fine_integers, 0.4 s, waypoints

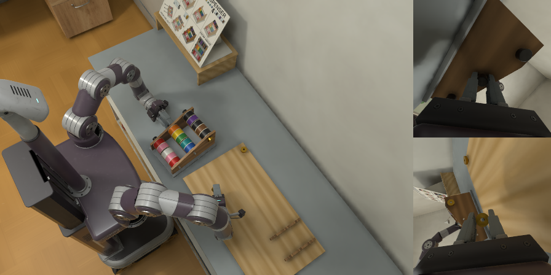R 405 -265 76, 42 77 -48, -18 -45 -88, 29. L 396 112 87, 11 -99 0, 43 5 90, 23. Base. Camera 86 -603 1548, 26 35 -90, 83 -55 2
40513,-26480,7622,-20364,4581,-3329,2916,39637,11219,8716,15150,4335,-2583,2295,0,0,0

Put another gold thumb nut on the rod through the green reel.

41938,-14343,8658,-17086,5096,-1548,48,39600,11274,8668,15176,4320,-2590,0,5,5,0
